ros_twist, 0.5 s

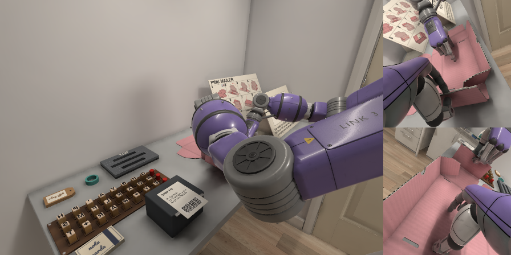R 505 -96 17, -4 0 -100, 2 100 0, 46, tips 15 6 125, 15 90 126, 6 44 73, -10 40 65. L 506 106 83, -1 5 -100, -28 96 6, 0, tips 17 -33 108, 20 -48 107, 7 -44 63, -10 -42 56. Base. Camera 177 614 449, 62 -68 -39, -73 -68 1

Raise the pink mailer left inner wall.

right_twist: {linear: {x: 0.000, y: 0.000, z: 0.000}, angular: {x: 0.00, y: 0.00, z: 0.00}}
right_gripper: {position: 0.052}
right_thumb: {thumb_x: 0.000, thumb_y: 0.000, thumb_z: 0.000}
right_index: {index_x: 0.000, index_y: 0.000, index_z: 0.000}
right_middle: {middle_x: 0.000, middle_y: 0.000, middle_z: 0.000}
right_ring: {ring_x: 0.000, ring_y: 0.000, ring_z: 0.000}
left_twist: {linear: {x: -0.003, y: -0.099, z: 0.028}, angular: {x: 0.26, y: 0.08, z: 0.00}}
left_gripper: {position: 0.000}
left_thumb: {thumb_x: 0.000, thumb_y: 0.000, thumb_z: 0.000}
left_index: {index_x: 0.000, index_y: 0.000, index_z: 0.000}
left_middle: {middle_x: 0.000, middle_y: -0.002, middle_z: -0.002}
left_ring: {ring_x: 0.000, ring_y: -0.002, ring_z: -0.002}
cmd_vel: {linear: {x: 0.000, y: 0.000}, angular: {z: 0.000}}
